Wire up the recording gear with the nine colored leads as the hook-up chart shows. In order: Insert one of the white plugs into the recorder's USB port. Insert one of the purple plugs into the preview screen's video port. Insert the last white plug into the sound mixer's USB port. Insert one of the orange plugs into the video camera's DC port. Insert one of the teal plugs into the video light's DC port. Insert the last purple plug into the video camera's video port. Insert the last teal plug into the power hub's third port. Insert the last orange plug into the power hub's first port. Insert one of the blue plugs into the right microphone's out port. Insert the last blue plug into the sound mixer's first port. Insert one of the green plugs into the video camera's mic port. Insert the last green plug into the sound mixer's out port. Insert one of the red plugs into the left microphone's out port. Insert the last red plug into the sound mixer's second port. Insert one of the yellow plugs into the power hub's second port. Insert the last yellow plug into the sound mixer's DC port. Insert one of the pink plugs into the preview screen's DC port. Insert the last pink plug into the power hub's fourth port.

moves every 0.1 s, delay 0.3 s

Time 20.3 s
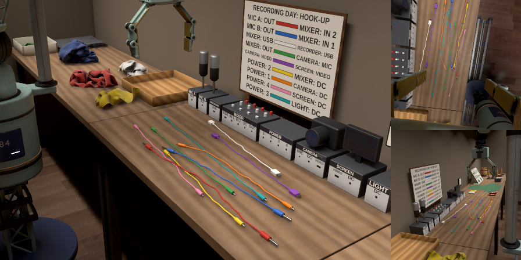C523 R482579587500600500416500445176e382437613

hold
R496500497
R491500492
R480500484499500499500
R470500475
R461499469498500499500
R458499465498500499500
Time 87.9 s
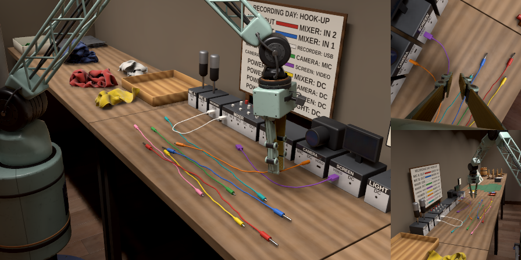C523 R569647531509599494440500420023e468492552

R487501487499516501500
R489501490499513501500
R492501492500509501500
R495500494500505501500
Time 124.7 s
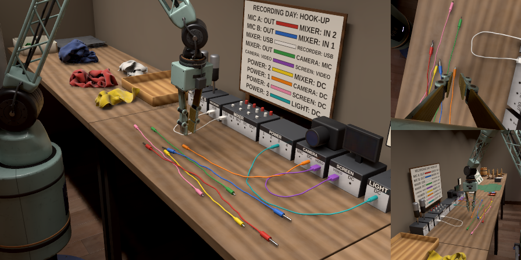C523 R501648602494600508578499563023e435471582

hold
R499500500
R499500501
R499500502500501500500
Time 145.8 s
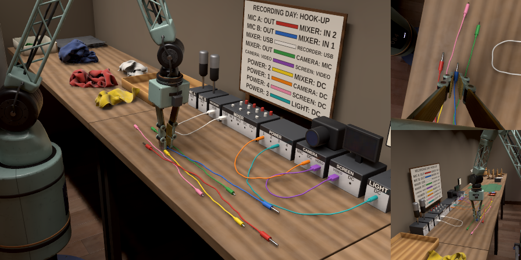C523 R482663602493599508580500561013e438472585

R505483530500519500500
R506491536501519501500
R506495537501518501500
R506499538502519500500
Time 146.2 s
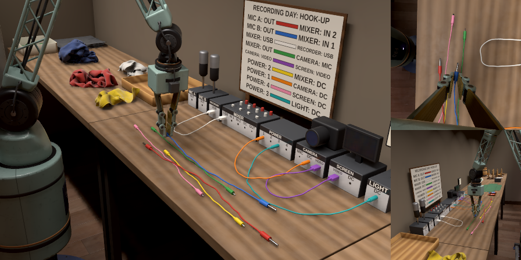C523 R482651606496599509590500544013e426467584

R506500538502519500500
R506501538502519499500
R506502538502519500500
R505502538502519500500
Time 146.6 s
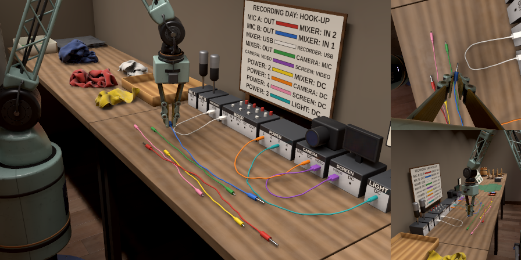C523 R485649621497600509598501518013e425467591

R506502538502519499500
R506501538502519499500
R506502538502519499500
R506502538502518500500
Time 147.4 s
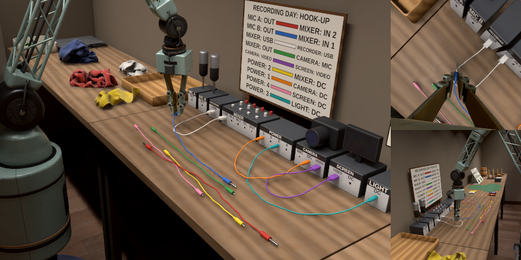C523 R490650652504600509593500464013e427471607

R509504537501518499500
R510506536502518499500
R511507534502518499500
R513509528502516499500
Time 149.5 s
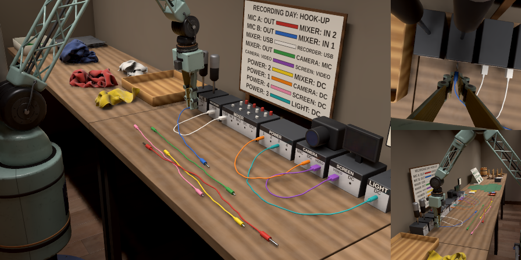C523 R503656687508599506556500417013e437484631

R505500504
R505500503
R505500503
R505500503
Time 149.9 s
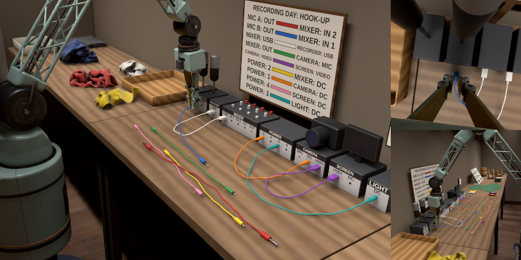C523 R505656689509599506556500417013e438485632

R506500504
R506500504
R506500504
R507500504
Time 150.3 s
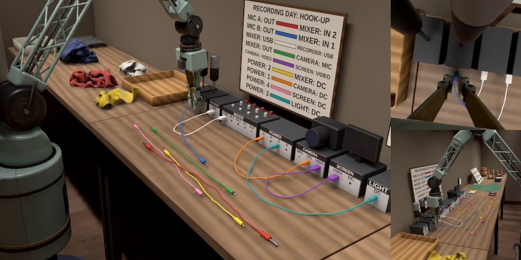C523 R507656690509599506556500417013e439486632

R508500505501500499500
R508500505502500498500
R508500505
R508500505
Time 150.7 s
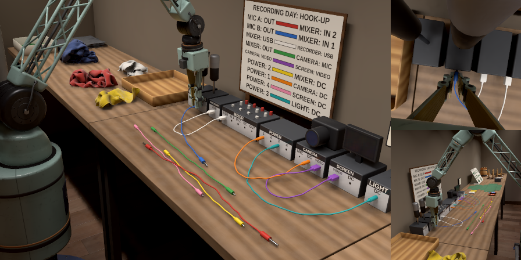C523 R509656691508600505556500417013e440487633

R508499505501500498500
hold
hold
R503500502501500498500
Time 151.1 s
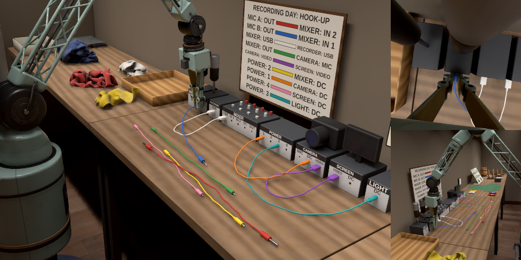C523 R510657692509599506556500417013e441488633

R500500500500500499500
R499500499500500500500
hold
hold
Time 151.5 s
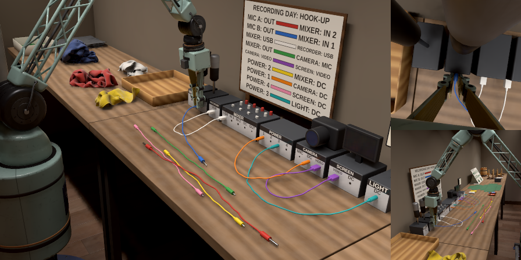C523 R510657692509599506556500417013e440488633

hold
R500500499499500500512
R500500500
hold
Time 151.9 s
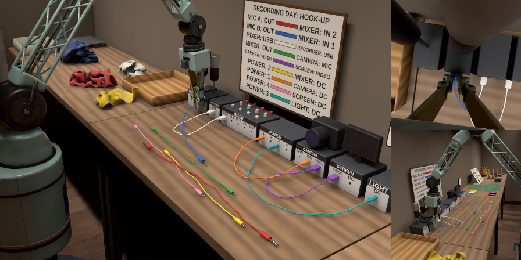C523 R510657692509599506556500417013e440487633

R500500500
hold
hold
hold
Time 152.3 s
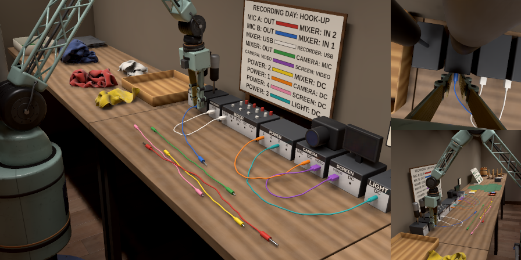C523 R510657692509599506556500417025e440488633

hold
R498493499
R496484496500501500500
R494473488500505500500
R495469478500510500500
R497477467500515500500
R500490460500518500500
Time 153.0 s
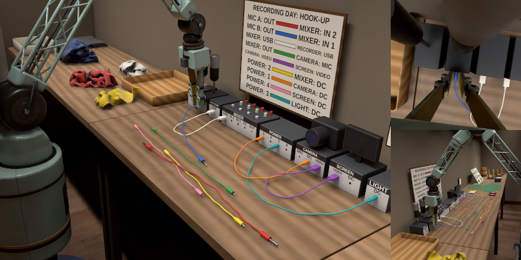C523 R509654691509599506556500417025e439486632

R503500457499519501500
R503502456499520501500
R503501456499520501500
R503502456499520500500
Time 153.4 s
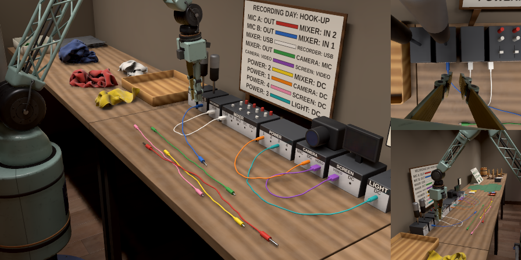C523 R508644679511599505539501408025e432479622

R503502456498519500500
R503501456498519500500
R503501456498520500500
R503502456498520500500
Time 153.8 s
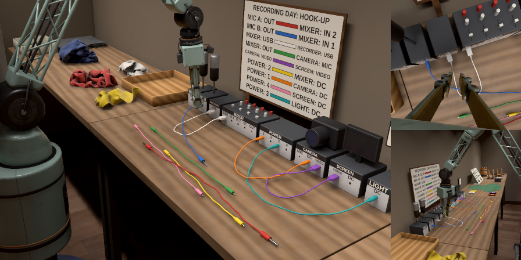C523 R509645661511599503511502401025e432476613

R503502457498520500500
R504501456498520500500
R503501456498520500500
R504502456499520500500
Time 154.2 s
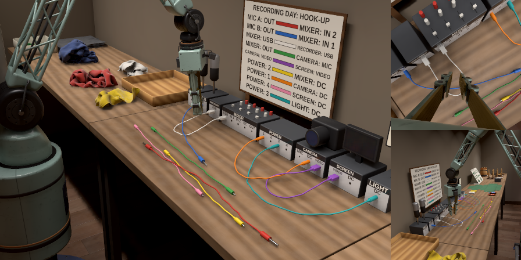C523 R510646643511599500483501401025e432473606

R503502457499519500500
R503502456498519501500
R503502457498520501500
R504502456498520500500
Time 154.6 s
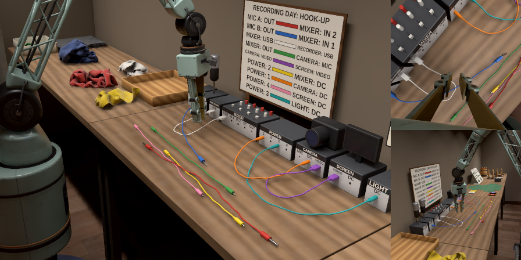C523 R511646625510599497456502410025e433472598

R503501456498520500500
R503501456498519500500
R503502457498519500500
R503502459498518500500
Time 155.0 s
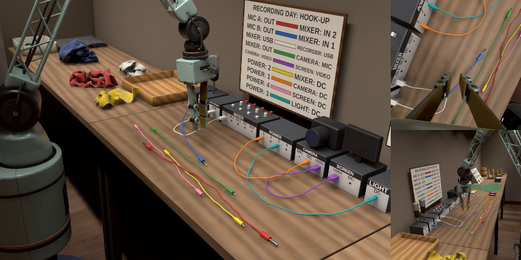C523 R513647607508600495432501426025e435471590

R503501464498516500500
R503501470498513500500
R502501479498509500500
R501501487498505500500
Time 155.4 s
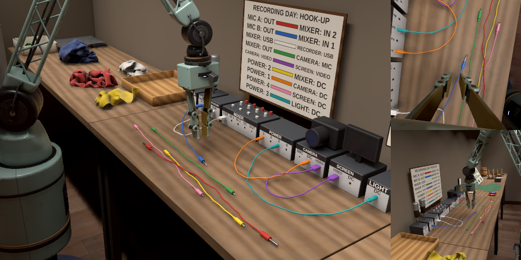C523 R513648589505600493415501447025e436471582

R501500494
hold
hold
R500500500499500500500
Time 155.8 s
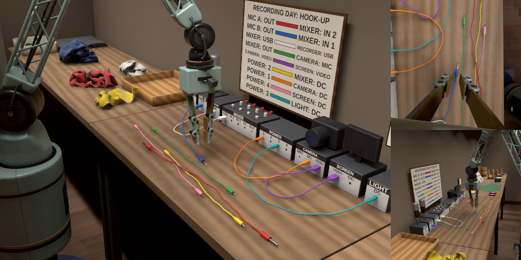C523 R514648579504600492408500460025e437472578

hold
hold
R499506501
R499513501500501500500
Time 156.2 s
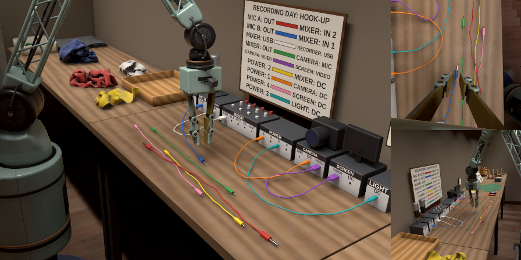C523 R514648579504599491408500460025e438472578

R499522502
R499526502500501500500
R499526502
R500523501
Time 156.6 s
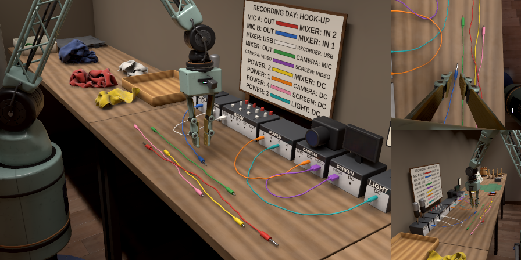C523 R514650579504599490408500461025e440473579

R500516501
R500510500500500499500
R500504500
hold
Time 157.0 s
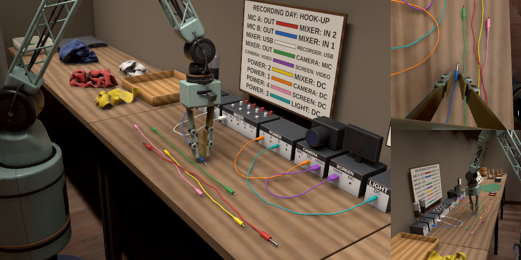C523 R514661580503599490408499462025e448477580

hold
hold
R500500500500500500485
R500501500
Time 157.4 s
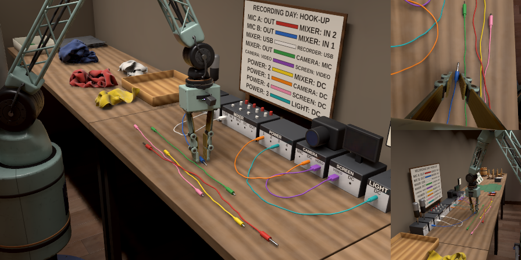C523 R514664580504599490408500462025e450478581

hold
hold
hold
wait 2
R500500500500500500496
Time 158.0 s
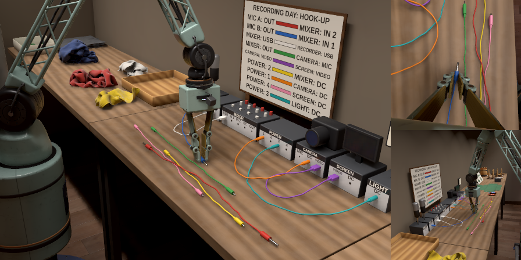C523 R514664580504599490408500462013e450479581

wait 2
R500493500500498500490
R500485500500495500500
R500477501500490500500
R501476503500485500500
R502478509500482501500
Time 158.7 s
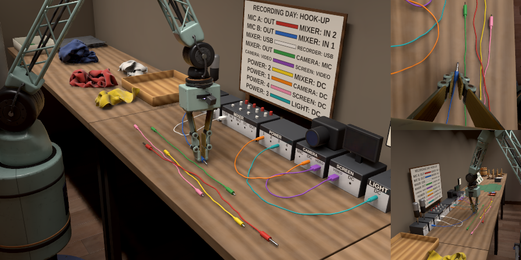C523 R514662580505599490408500460013e449478580

R503482516500481501500
R504488522500481500500
R504491524500481500500
R505495526501481500500
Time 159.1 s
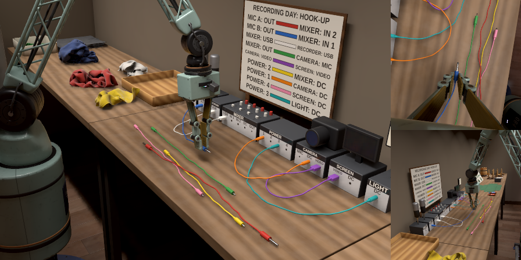C523 R514653582507599491419500441013e441473580

R505498526501481501500
R505500526501482500500
R504500526501482500500
R504500527502481500500
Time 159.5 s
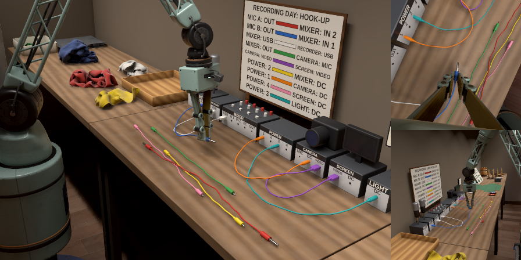C523 R516649592508599492439499421013e438472584

R505501527502481500500
R505502526501482500500
R505501526501482500500
R504501526501481500500
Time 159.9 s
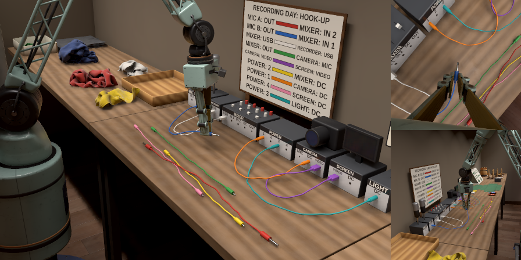C523 R518649603510599495462499407013e438473588

R504501526501481500500
R505502526501481500500
R506502526501481500500
R506503526502482500500
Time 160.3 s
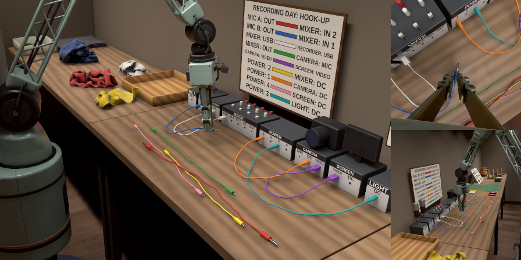C523 R520650614510599498488499401013e440474593

R506502526502482500500
R507503525501481499500
R507504525501481500500
R509505525501482500500
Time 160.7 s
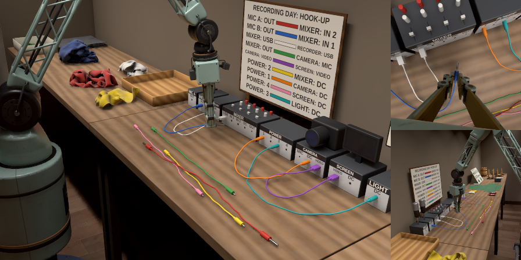C523 R522651625510599501515499401013e442476597

R511506523501482500500
R511508519501484499500
R511509516502487499500
R510508512502492499500
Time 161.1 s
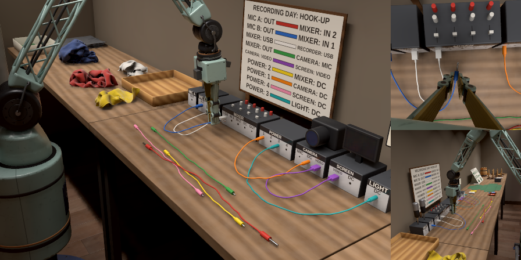C523 R526652635509600503541499409013e445479602

R509507507501496500500
R506504504
R504500502
hold
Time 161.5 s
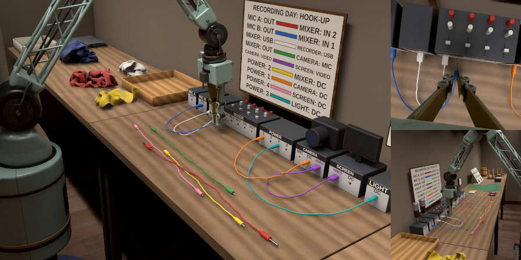C523 R530656641509599506555500417013e450483606

hold
hold
R501500501
R503501502
R504501503
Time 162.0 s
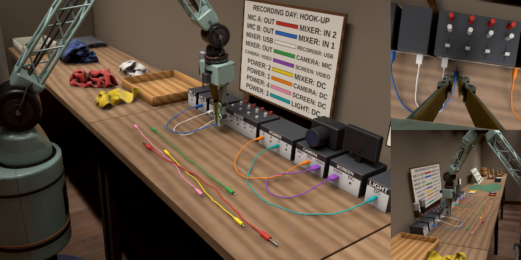C523 R532656642509599506556500417013e452484606

R505501503
R505500503
R505500503
R505500503500500499500
